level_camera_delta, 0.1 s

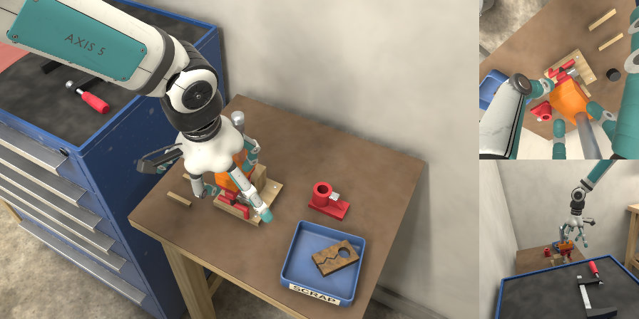R -59 557 434, 11 98 15, 50 -18 85, 62, tips 0 -23 148, 107 -35 134, 28 38 147, -27 38 147, -108 -35 133. Base. Camera 1504, -4 76 65, 100 5 0

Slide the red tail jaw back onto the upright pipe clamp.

R499451498499494500498t500486499i505498496m495493499r505493499l496498496 B500500500
